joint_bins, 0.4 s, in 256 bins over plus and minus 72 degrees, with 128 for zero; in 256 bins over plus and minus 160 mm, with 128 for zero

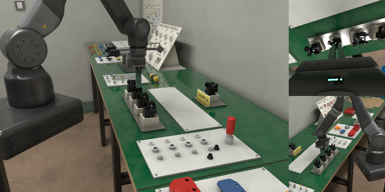R joints 20 39 107 0 34 31, 408 -200 92, 0 0 -100, -78 -62 0, 8. Torso joints 502. Base. Camera -393 -738 406, 79 50 -35, 54 -84 0

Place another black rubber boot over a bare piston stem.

128 127 128 128 129 127 47 128 128 128 128
